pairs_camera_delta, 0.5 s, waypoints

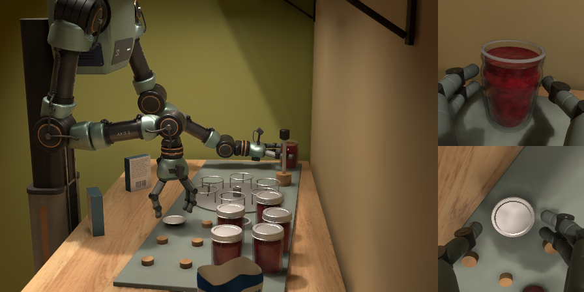R -124 172 1577, 0 97 23, 82 -13 55, 73, tips 0 -45 145, 12 45 147, -12 44 146. L 256 27 2146, 99 11 4, 1 23 -97, 79, tips 0 48 145, 12 -47 147, -12 -47 147. Base. Camera 587, -1 -97 -23

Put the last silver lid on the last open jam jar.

R: position x=+2 y=+19 z=+5 rotation rx=+0.0 ry=+0.1 rz=+0.0 thumb thumb_x=+0 thumb_y=+0 thumb_z=+0 index index_x=+0 index_y=+0 index_z=+0 middle middle_x=+0 middle_y=+0 middle_z=+0 | L: position x=-1 y=+1 z=-1 grip=-13 thumb thumb_x=+0 thumb_y=-7 thumb_z=+0 index index_x=+0 index_y=+8 index_z=+0 middle middle_x=+0 middle_y=+8 middle_z=+0 | base forward=+0 left=+0 turn_left=+0.0
